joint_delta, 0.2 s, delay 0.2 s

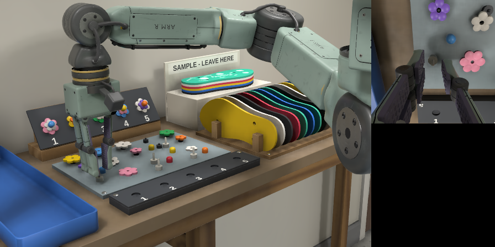R joints 29 103 -81 105 -75 95 -104, 654 208 38, 0 0 -100, 4 -100 0, 23. Torso joints 543. Base. Camera -98 581 357, 76 -58 -29, -61 -79 -3

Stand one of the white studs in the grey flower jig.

R501489485509485487504500 B500500500
